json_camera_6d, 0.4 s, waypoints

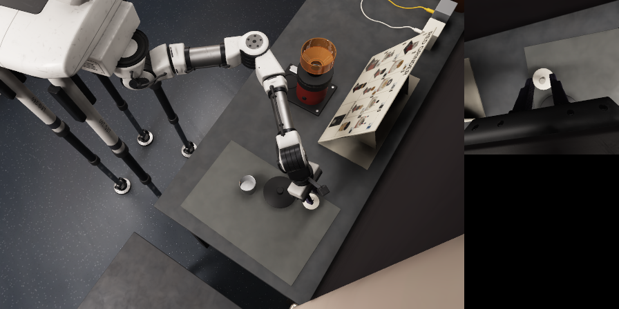R 252 129 1256, 39 53 75, -55 79 -27, 30. Base. Camera 1324, -8 -38 -92
{"arm": {"position": [0.252, 0.129, 1.256], "rotation": [0.740, 0.311, -0.597, -0.551, 0.789, -0.272], "gripper": 0.030}, "base": [0.000, 0.000, 0.000]}

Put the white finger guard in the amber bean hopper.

{"arm": {"position": [0.255, 0.141, 1.293], "rotation": [0.740, 0.309, -0.598, -0.551, 0.789, -0.273], "gripper": 0.030}, "base": [0.000, 0.000, 0.000]}
